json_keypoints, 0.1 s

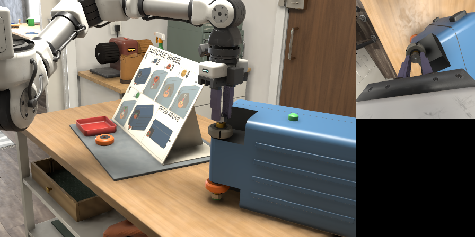R 673 -137 219, 0 -1 -100, 100 5 0, 25. Camera 17 -795 519, 59 74 -32, 78 -62 2
{"arm": {"points": [673.2, -136.5, 339.1, 650.9, -138.5, 219.1, 695.7, -136.3, 219.1]}}

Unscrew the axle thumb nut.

{"arm": {"points": [672.1, -137.3, 339.1, 642.4, -139.7, 219.0, 702.1, -136.8, 219.1]}}
